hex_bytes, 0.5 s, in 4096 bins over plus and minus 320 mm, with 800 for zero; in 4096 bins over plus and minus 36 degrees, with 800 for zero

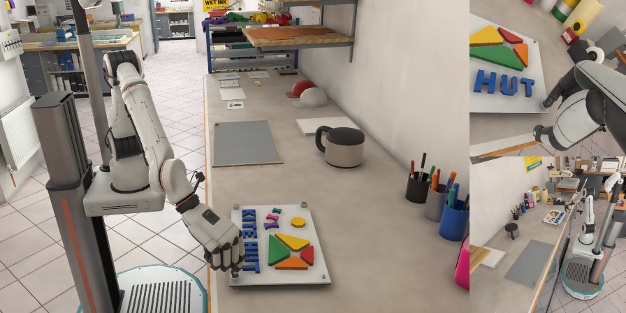R -55 705 796, 2 100 -2, 87 -3 -50, 26, tips 21 33 177, 22 98 177, 9 62 101, -14 57 93, -31 57 83. Base. Camera 764, -2 43 90, 100 4 0

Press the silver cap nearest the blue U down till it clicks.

7FF8057A9800800800CE88008008007FC8028097FE7FC81B8008008008037F380D800800800
